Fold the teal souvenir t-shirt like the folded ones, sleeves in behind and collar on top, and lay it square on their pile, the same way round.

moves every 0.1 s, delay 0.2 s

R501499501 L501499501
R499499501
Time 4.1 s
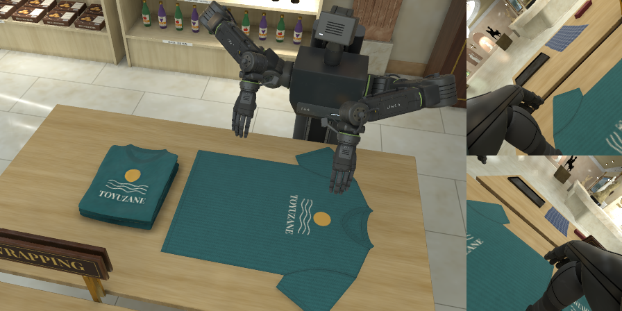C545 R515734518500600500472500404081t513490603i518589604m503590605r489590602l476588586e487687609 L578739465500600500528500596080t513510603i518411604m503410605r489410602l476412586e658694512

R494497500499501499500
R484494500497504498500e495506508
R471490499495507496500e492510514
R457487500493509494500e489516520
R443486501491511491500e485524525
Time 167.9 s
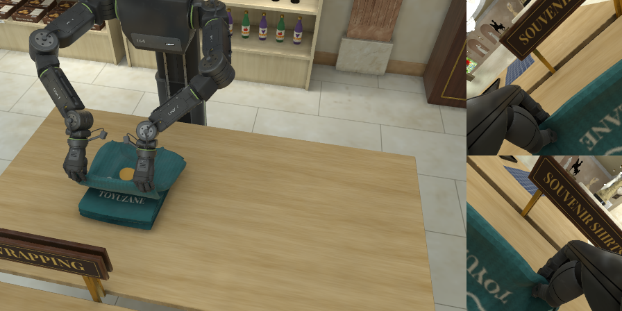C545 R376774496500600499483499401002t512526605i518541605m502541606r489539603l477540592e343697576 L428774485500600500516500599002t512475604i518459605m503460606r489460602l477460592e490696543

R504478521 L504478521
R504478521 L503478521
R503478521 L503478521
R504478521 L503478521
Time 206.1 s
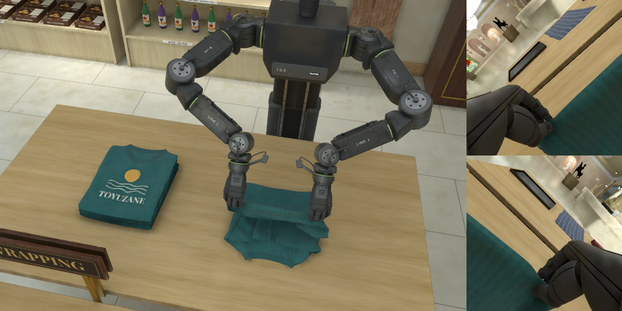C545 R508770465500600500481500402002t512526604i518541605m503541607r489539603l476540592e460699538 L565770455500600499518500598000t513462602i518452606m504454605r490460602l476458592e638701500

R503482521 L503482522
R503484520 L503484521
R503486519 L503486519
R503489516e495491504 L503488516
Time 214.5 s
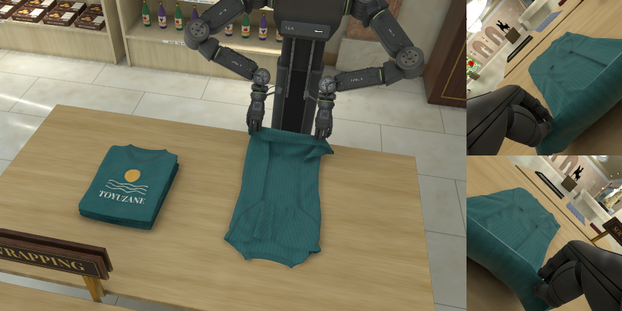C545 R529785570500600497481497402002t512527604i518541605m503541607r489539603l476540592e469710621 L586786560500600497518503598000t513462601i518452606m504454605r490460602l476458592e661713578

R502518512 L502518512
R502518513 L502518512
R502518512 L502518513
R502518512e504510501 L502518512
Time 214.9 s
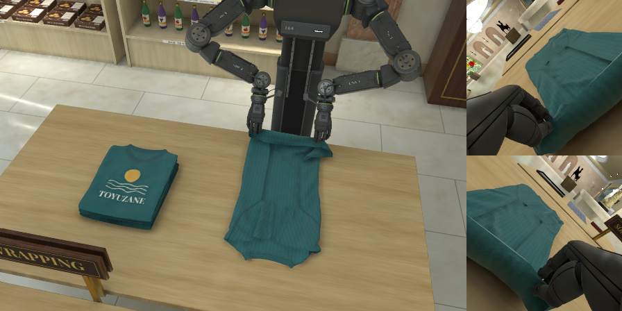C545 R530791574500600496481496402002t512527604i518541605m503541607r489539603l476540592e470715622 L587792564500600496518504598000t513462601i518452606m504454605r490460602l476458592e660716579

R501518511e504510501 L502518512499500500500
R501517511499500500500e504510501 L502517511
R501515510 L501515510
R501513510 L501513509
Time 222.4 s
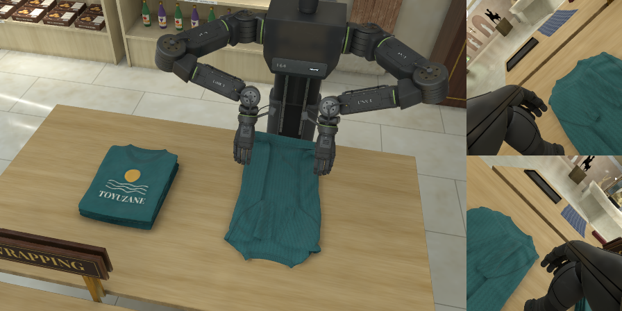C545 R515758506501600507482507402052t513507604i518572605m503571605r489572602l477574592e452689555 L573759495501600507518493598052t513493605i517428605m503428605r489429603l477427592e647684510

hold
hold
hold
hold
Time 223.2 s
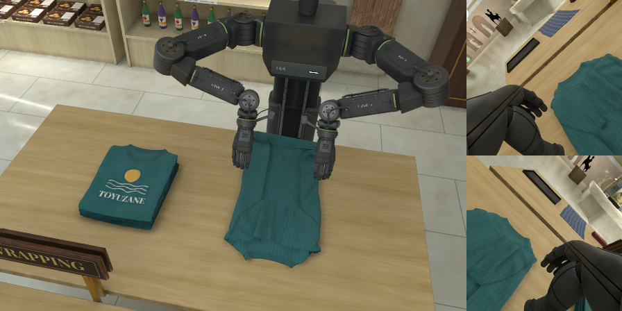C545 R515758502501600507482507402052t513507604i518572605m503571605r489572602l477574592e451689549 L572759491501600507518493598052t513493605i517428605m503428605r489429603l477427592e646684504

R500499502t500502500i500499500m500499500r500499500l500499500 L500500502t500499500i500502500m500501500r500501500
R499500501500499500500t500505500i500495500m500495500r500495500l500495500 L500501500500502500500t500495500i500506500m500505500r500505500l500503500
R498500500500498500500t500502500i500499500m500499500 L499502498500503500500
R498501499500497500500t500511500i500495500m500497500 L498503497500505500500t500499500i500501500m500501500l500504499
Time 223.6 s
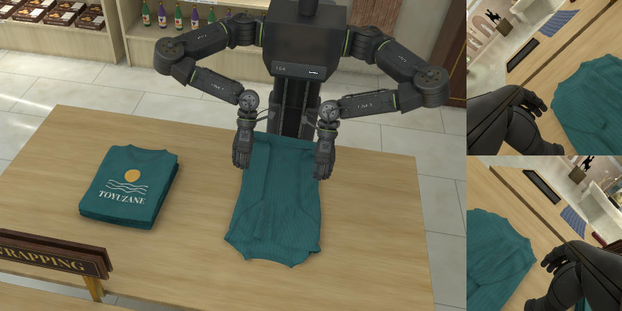C545 R515758502501600507482507402051t513508604i518571605m503571605r489572602l477573592e451689549 L572759492501600507518493598051t513493605i517429605m503429605r490429603l477427592e646684504

R497500499499496500500t500502500i500498500m500498500 L497504497500507500500t500492499i500504500m500502499
R495501499499494500500t500508500i500495500m500497500 L497506496499509501500t500499500i500501500m500501500l500500499
R494501498499493500500t500497500i500499500 L496508494499511501500t500494500i500503500m500502500l499500500
R493501498499492500500t500498500 L495509493499513501500t500502500i500499500
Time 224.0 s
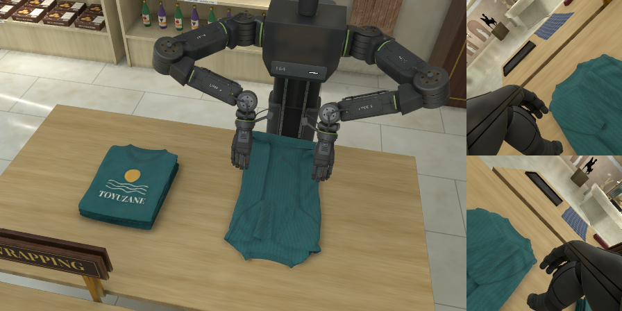C545 R514758501501600507486507401040t513515604i518567605m503567605r489567603l477569592e450689550 L571760490502600507525493597041t513487604i517434605m504433605r490433603l477431591e646684504

R492502497499491500500i500501500 L494510492499514500500
R491502497499490499500 L494511491500516501500
R491502497499490499500t500499500 L494511490500516501500l501500500
R491502497499490500500 L494511490499516501500e498501499
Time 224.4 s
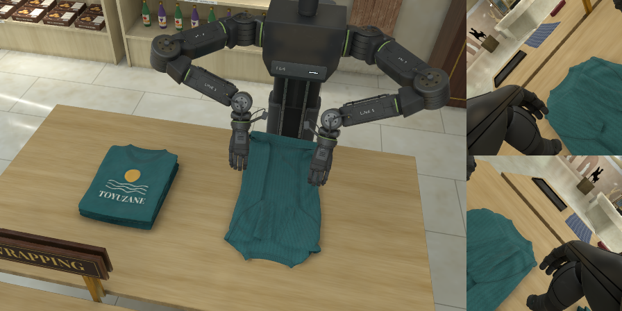C545 R511759500500600506495506400040t513513604i518566605m503566605r489567603l477569592e448689553 L569763488502600506539494592040t513487604i517434605m504434605r490433603l476431592e647686504

R491502496499490500500 L494511491499516501500e496500498
R491502496499489500500 L494511491499516501500
R491502497499490499500 L494511490499517501500
R491502497499490500500 L494512490499517501500
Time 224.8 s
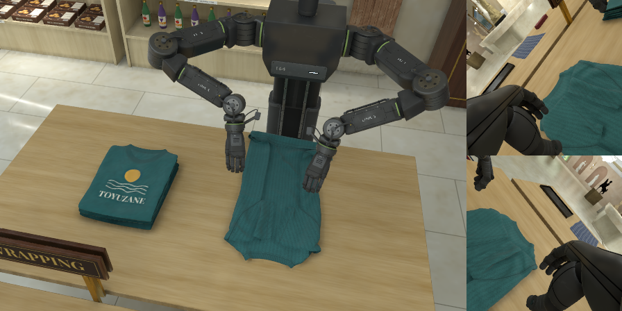C545 R508760499500600505507505400041t513512604i518566605m503566605r489567603l477569592e446689557 L567767484502600505556495583041t513488604i517434605m504434605r490433603l477431592e646686504

R491502497500490500500 L494511490499516501500e493506497
R491502497500490500500 L494511490499516501500e493508497
R492502496500490500500 L494511491499516501500e494505497
R492502497499490500500 L494511491499516501500e491505496
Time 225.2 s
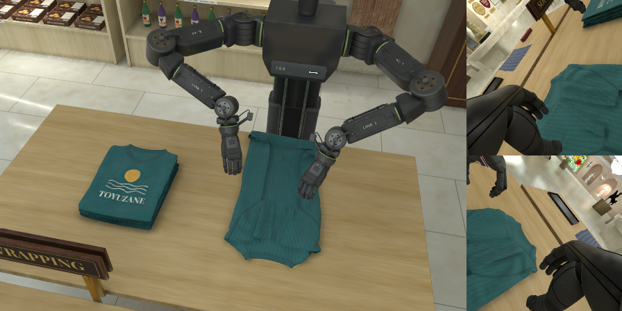C545 R505761497500600505519504402041t513512604i518566605m503566605r489567603l477569592e444688561 L564772480502600504571496571041t513488604i517434605m504434605r490433603l477431592e644687503

R491502497499490500500 L493512491499516501500e490506495
R491503497499489499500 L493512490500516501500e489507495
R491503496499489499500 L493511490499517501500e487505494
R491502496499490499500 L494511490499517501500e483502493
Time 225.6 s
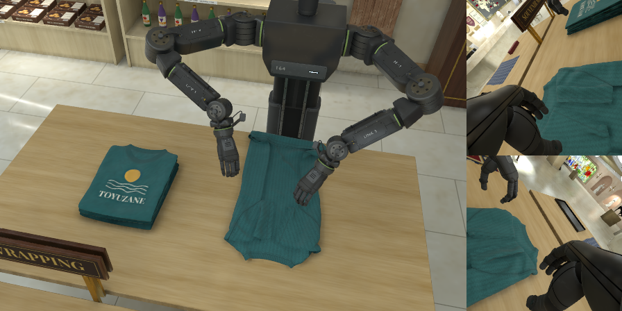C545 R501762496499600504531504405041t513512604i518566605m503566605r489567603l477569592e443687563 L562776477502600503583497556041t513488604i517434605m504434605r490433603l477431592e642689502

R491502496499490500500e498501504 L494511490499516501500e481499492
R491501497499490500500e498503504 L494511490499516500500e482503494
R491502497499490500500e498504503 L494511490499516500500e488515496
R491502497499490500500e499503502 L493511490499516501500e496527500
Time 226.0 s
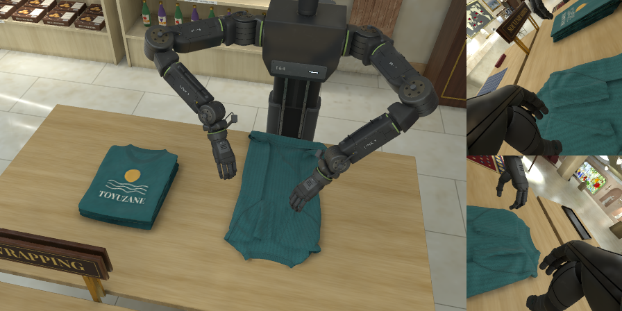C545 R498763494500600503543503410041t513512604i518566605m503566605r489567603l477569592e442686564 L559780473502600503592497539041t513488604i517434605m504434605r490433603l477431592e637690500

R492502497499490500500e500503500 L494511491499517501500
R492502497499490500500e500503500 L495511491499517501500
R492502496499490500500e499503501 L495511491499517501500
R492502496499490500500e500503499 L494512491499516501500
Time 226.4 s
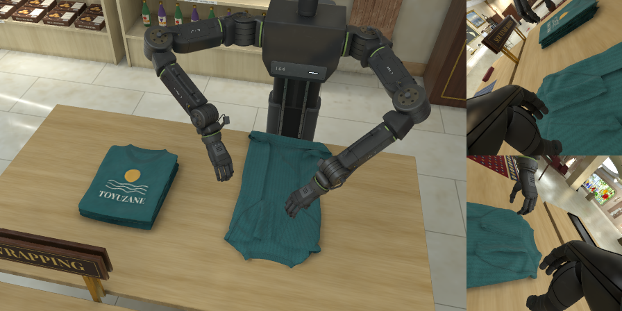C545 R495764493500600502553502415041t513512604i518566605m503566605r489567603l477569592e442687566 L557784470502600501598498521041t513488604i517434605m504434605r490433603l477431592e634696500

R492502497499490499500e501501498 L494511492499516502500
R492502497499491499500e501503497 L495511492499515501500
R493501498499492500500 L495509493499514501500
R495501498499493500500 L496508494499512501500
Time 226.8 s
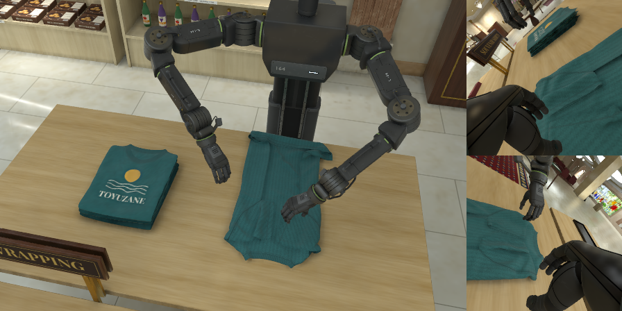C545 R492765492500600501563501422041t513512604i518566605m503566605r489567603l477569592e441688566 L554788466501600501600499502041t513488604i517434605m504434605r490433603l477431592e632707501

R496500498499494500500 L496506495499509501500
R497501499500495500500 L498505496499507500500
R498500500500496500500 L499503498499505500500
R499500500 L500501499500503500500
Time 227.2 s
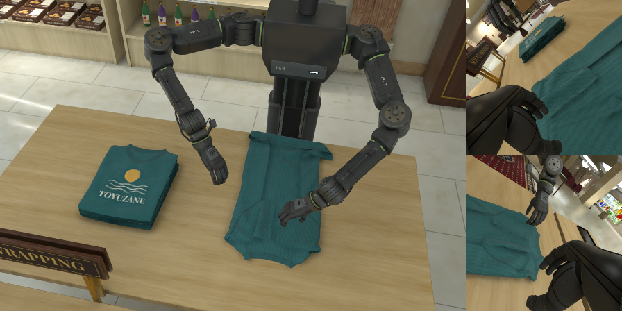C545 R490765491500600500569500427041t513512604i518566605m503566605r489567603l477569592e441689566 L553791464500600500599500489041t513488604i517434605m504434605r490433603l477431592e627714502

L500500500500502500500
R500499501
hold
hold
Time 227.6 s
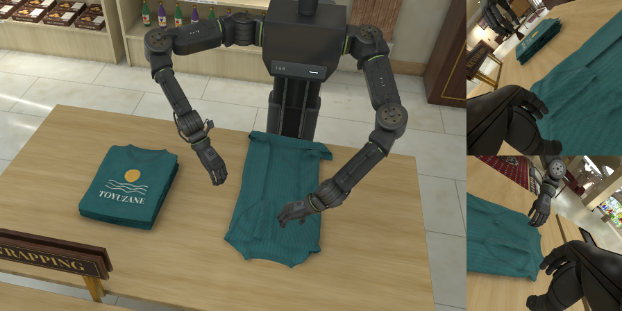C545 R489765490500600500571500429041t513512604i518566605m503566605r489567603l477569592e441690566 L552791463500600500599500485041t513488604i517434605m504434605r490433603l477431592e624715502

hold
hold
hold
R502499501 L502499501
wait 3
L501504502
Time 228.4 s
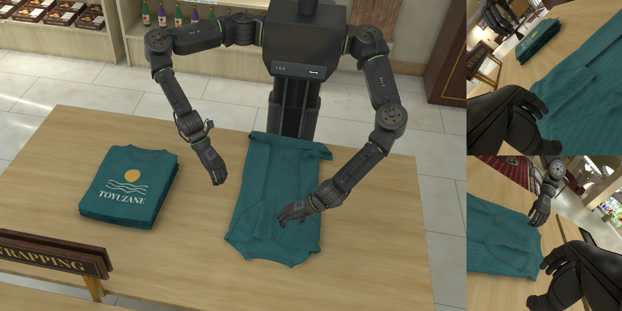C545 R489765490500600500571500429041t513512604i518566605m503566605r489567603l477569592e441690566 L552791463500600500599500484041t513488604i517434605m504434605r490433603l477431592e624715502

L501510502
L501517502
L501522501
L501525501
L500525501
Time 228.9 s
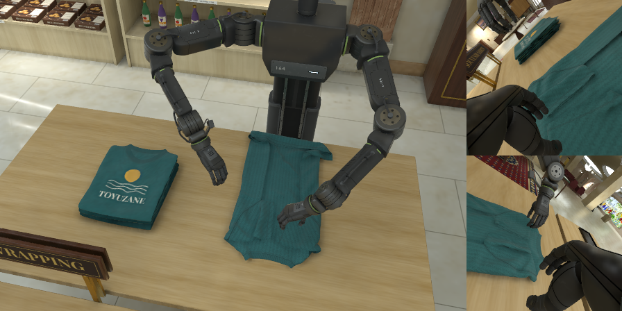C545 R489765490500600500571500429041t513512604i518566605m503566605r489567603l477569592e441690566 L552794463500600500599500484041t513488604i517434605m504434605r490433603l477431592e623717503

L501522501
L501518502
L501511502
hold
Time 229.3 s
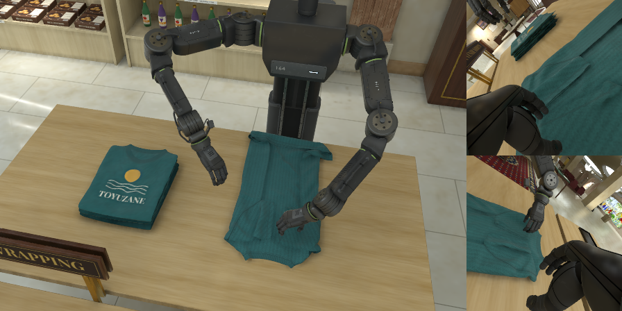C545 R489765490500600500571500429041t513512604i518566605m503566605r489567603l477569592e441690566 L552803463500600500599500484041t513488604i517434605m504434605r490433603l477431592e619723505

L501501501
hold
hold
hold
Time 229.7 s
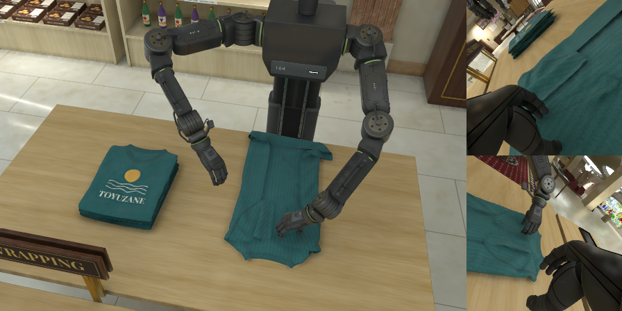C545 R489765490500600500571500429041t513512604i518566605m503566605r489567603l477569592e441690566 L552806463500600500599500484041t513488604i517434605m504434605r490433603l477431592e617725506

L501500501
hold
L501501501
L501501501
L501501501
L501501501
L501501502
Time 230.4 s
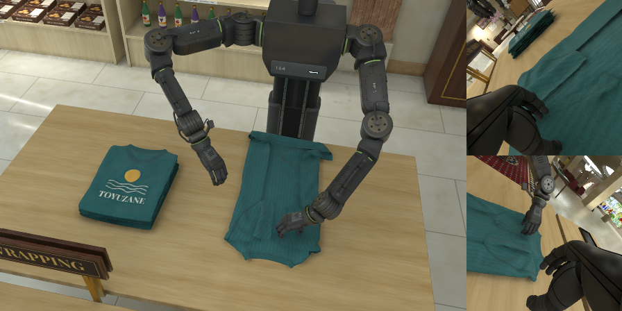C545 R489765490500600500571500429041t513512604i518566605m503566605r489567603l477569592e441690566 L552806463500600500599500484041t513488604i517434605m504434605r490433603l477431592e617726506

L501501502
L501501502
L501501501
L501501501
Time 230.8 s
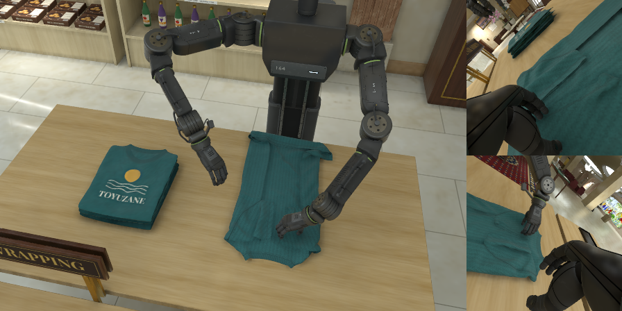C545 R489765490500600500571500429041t513512604i518566605m503566605r489567603l477569592e441690566 L552807463500600500599500484041t513488604i517434605m504434605r490433603l477431592e616726506

L500501501
L501501501
L501501502
hold
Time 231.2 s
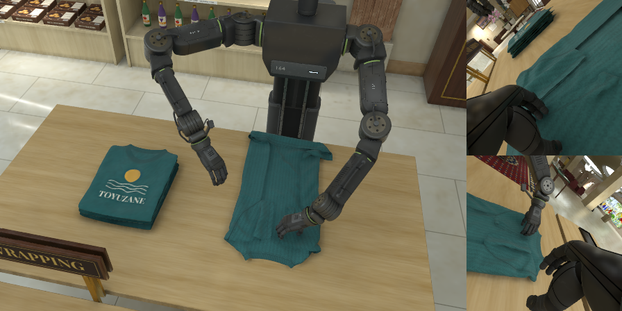C545 R489765490500600500571500429041t513512604i518566605m503566605r489567603l477569592e441690566 L552808463500600500599500484041t513488604i517434605m504434605r490433603l477431592e616727507

hold
L501499501
hold
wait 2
Lt500495500i500505500m500505500r500506500l500506500
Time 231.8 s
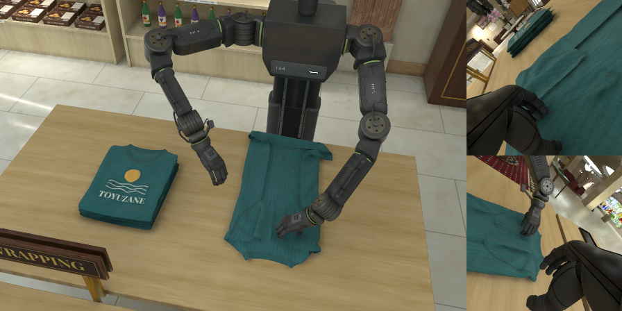C545 R489765490500600500571500429041t513512604i518566605m503566605r489567603l477569592e441690566 L552808463500600500599500484041t513488604i517434605m504434605r490433603l477431592e615727507

L501500501
L501501501t500495500m500505500r500506499
Lt500496500i500504500m500505500r500506499l500505500
L501501502t500496500i500504500m500505500r500506500l500505500
L501501502t500496500i500504500m500505500l500505500
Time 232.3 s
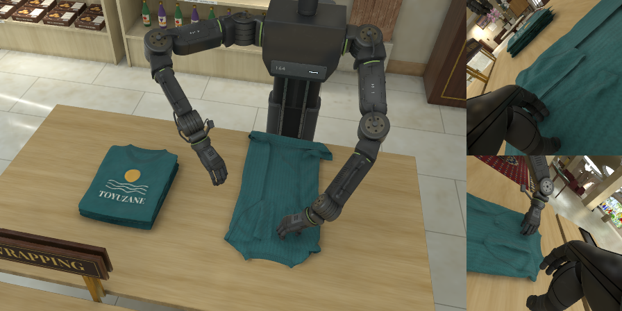C545 R489765490500600500571500429041t513512604i518566605m503566605r489567603l477569592e441690566 L552809463500600500599500484032t513483604i517439605m504439605r490440602l477437592e615727507

L501501501t500496500i500504500m500505500r500505500l500505500
L501501501t500496500i500504500m500505500r500506500l500505500
L501501501t500496500i500504500m500505500l500505500
L501501502t500495500i500504500m500505500r500505500l500505500
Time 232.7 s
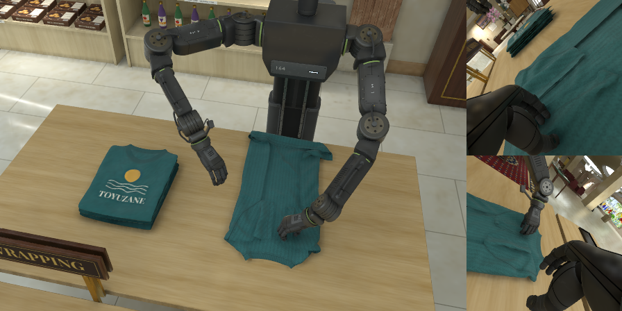C545 R489765491500600500571500429041t513512604i518566605m503566605r489567603l477569592e441690566 L552809463500600500599500484022t513479604i517443605m504445605r490446602l477443592e614728507

L501501502t500495500i500504500m500505500r500506500l500505500
Lt500495500i500504500m500505500l500505500
Lt500494500i500505500m500505500r500506500l500505500
Lt500494500i500505500m500505500r500506500l500505500
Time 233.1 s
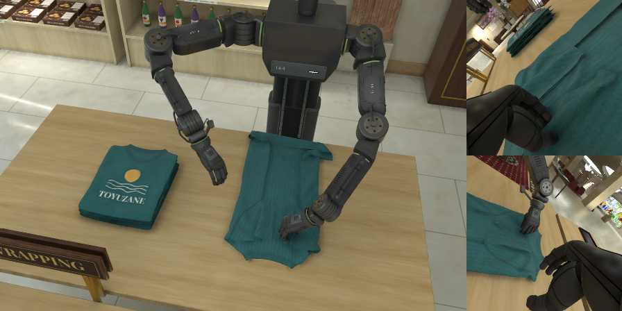C545 R489765491500600500571500429041t513512604i518566605m503566605r489567603l477569592e441690566 L552809463500600500599500485014t513476605i517447605m504450605r489453602l477449592e614728507

Lt500493500i500505500m500506500r500506500l500505500
Lt500492500i500506500m500506500r500505499l500505500
L501500501t500491499i500506500m500506499l500505500
Lt500496499i500507499m500506499
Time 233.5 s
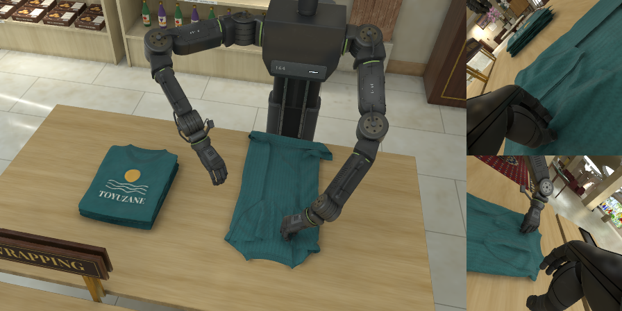C545 R489765491500600500571500429041t513512604i518566605m503566605r489567603l477569592e441690566 L552809463500600500599500485007t513473606i517452606m503455606r489459603l477455592e614728507

Li500508498r500501500
Lt501487496i500506498m500503498
Lt503473490i499511495m501506496
Lt505461481i498517491m501509494
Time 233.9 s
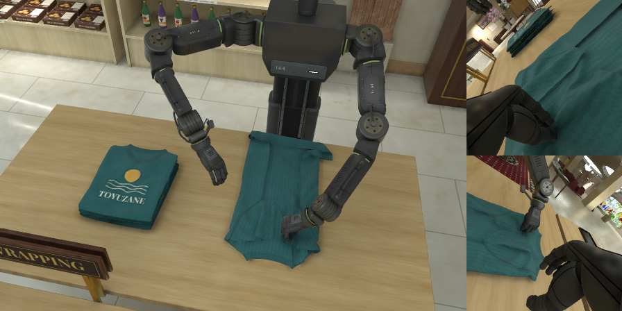C545 R489765491500600500571500429041t513512604i518566605m503566605r489567603l477569592e441690566 L552809463500600500599500485002t512473606i518457606m503459606r489462602l476460592e614728507

Lt506459477i498518490m501511493
hold
hold
Lt505461478
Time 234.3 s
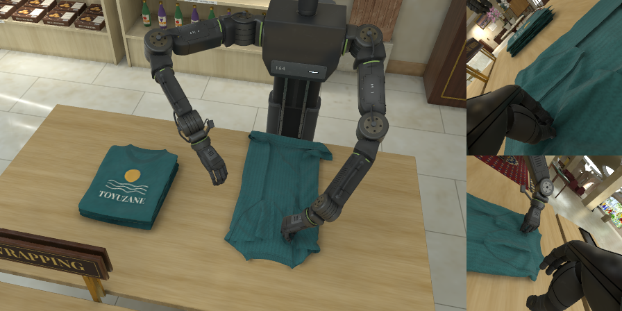C545 R489765491500600500571500429041t513512604i518566605m503566605r489567603l477569592e441690566 L552809463500600500599500485000t513469606i518456606m504457606r489461602l477460592e614728507

L501501502
hold
hold
L501500502
hold
hold
L501501502
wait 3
L501500502
hold
L501501502
hold
hold
L501500502
hold
L501501502
hold
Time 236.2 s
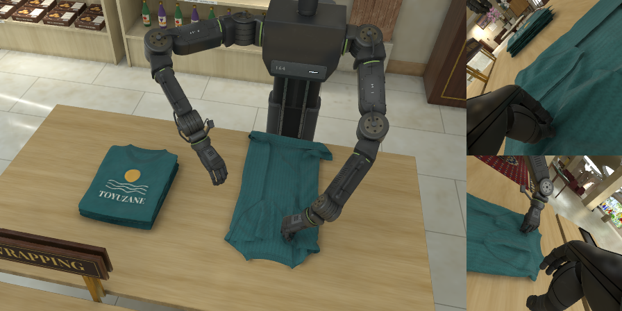C545 R489765491500600500571500429041t513512604i518566605m503566605r489567603l477569592e441690566 L552809463500600500599500485000t513468605i518456606m504457606r489461602l477460592e614728507

hold
L501499502
L501496501
L502491501
L503487500
L504484500
L504483501
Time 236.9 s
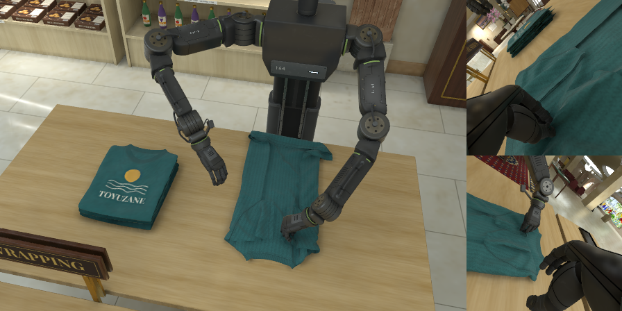C545 R489765490500600500571500429041t513512604i518566605m503566605r489567603l477569592e441690566 L552808463500600500599500485000t513468605i518455606m504456606r489461602l477460592e615727507

L505482501
L506482501
L507483500
L508484499
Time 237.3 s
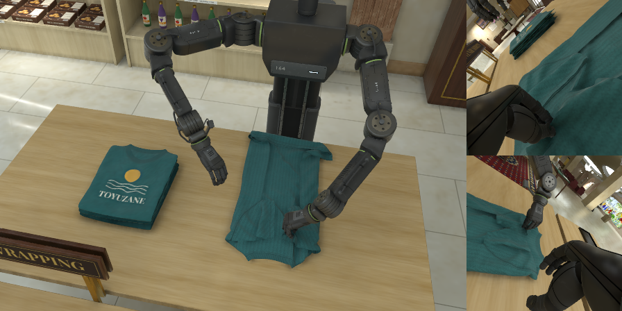C545 R489765491500600500571500429041t513512604i518566605m503566605r489567603l477569592e441690566 L553803463500600500599500484000t513468605i518455606m504456606r489461602l477460592e620724505

L509484499
L509485499501500500500
L508488500
L506491500
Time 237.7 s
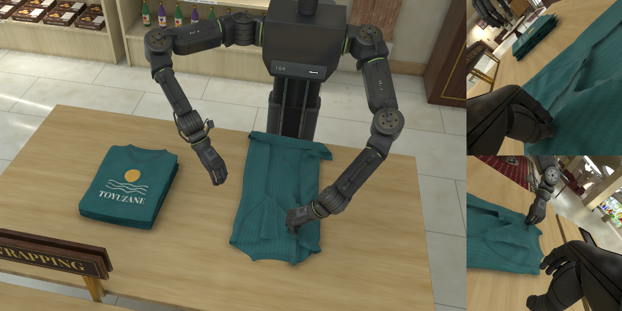C545 R489765490500600500571500429041t513512604i518566605m503566605r489567603l477569592e441690566 L555798462500600500599500485000t513468605i518455606m504456606r489461602l477460592e624721504

L504495500
hold
hold
hold
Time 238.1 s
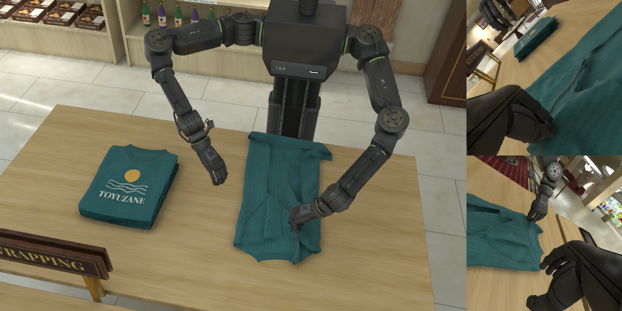C545 R489765490500600500571500429041t513512604i518566605m503566605r489567603l477569592e441690566 L557795462500600500599500485000t513468605i518455606m504456606r489462602l477460592e626719504

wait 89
L501501502
L501504502
L501509501
L501513501
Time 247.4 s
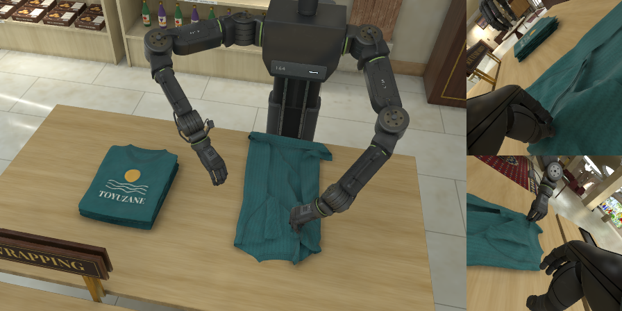C545 R489765490500600500571500429041t513512604i518566605m503566605r489567603l477569592e441690566 L558795462500600501599500485000t513468605i518455606m504456606r489462602l477460592e626719504

L501516501
L501517502499500501500
L501517501
L501517501
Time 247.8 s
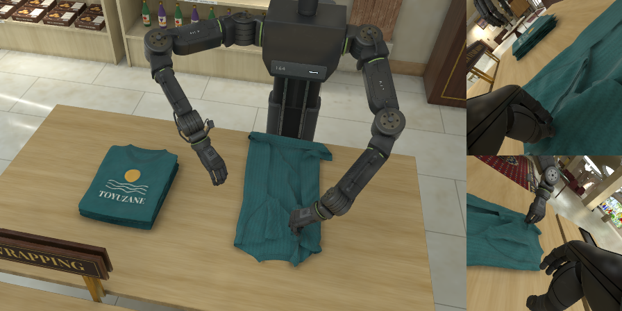C545 R489765490500600500571500429041t513512604i518566605m503566605r489567603l477569592e441690566 L558800462500600501599500485000t513468605i518455606m504456606r489462602l477460592e625722505

L501517501e486509502
L501516501
L501514501
L501510501
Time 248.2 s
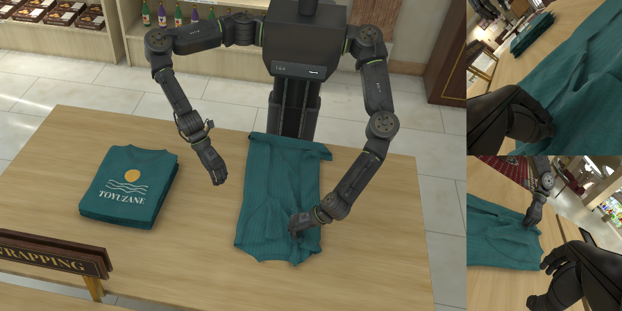C545 R489765491500600500571500429041t513512604i518566605m503566605r489567603l477569592e441690566 L558806462499600500599501485000t513468605i518455606m504456606r489462602l477460592e621726506

hold
hold
L501501502
hold
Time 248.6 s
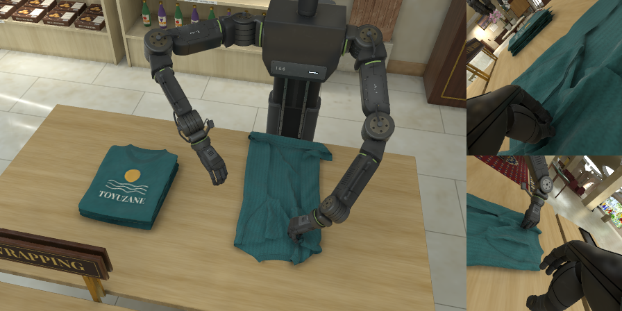C545 R489765491500600500571500429041t513512604i518566605m503566605r489567603l477569592e441690566 L558809462499600500599501485000t513468605i518455606m504456606r489462602l477460592e618728507

hold
hold
L501499501
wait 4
L501499501
hold
hold
hold
Lt505464480i498520491m500512494r500499500
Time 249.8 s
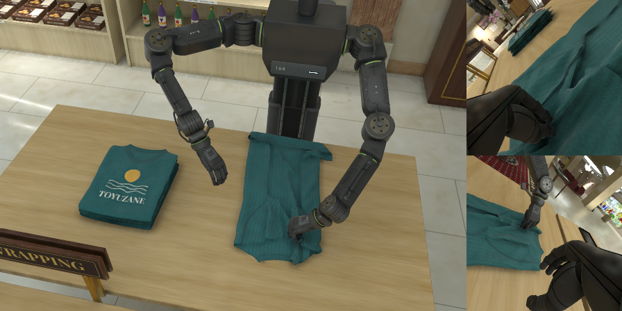C545 R489765491500600500571500429041t513512604i518566605m503566605r489567603l477569592e441690566 L558809462499600500599500485000t513468605i518455606m504456606r489462602l477460592e619728507

Lt502480490i499507496m500501497r499490502l497493502
Lt500506499i500488500m498487500r498477502l497480502
Lt499523500i500477500m498476500r500473500l500474501
Lt500527500i500479499m498479499r500481499l502478499
Lt500521500i499479498m499483498r502492498
